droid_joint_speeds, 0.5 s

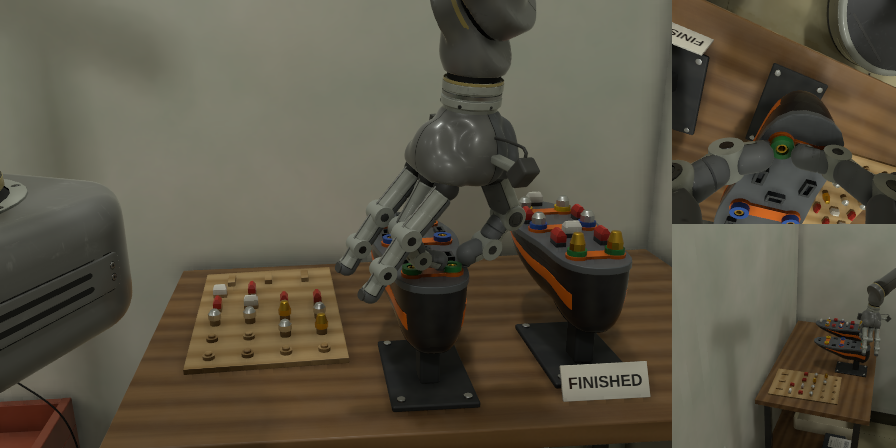R joints 64 42 44 114 -45 44 -149, 516 -201 162, 8 12 -99, -73 69 2, 14, tips 0 -21 158, 30 111 168, 0 16 160, -30 111 168. Torso joints 791. Base. Camera -159 -379 427, 86 40 -30, 41 -91 -3

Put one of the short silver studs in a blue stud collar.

[0.00, 0.00, 0.00, 0.00, 0.00, 0.00, 0.00, 0.85, 0.000, -0.004, 0.000, 0.000, 0.021, -0.017, 0.000, 0.014, 0.000, 0.000, 0.021, -0.017, 0.000, 0.000, 0.000, 0.000]
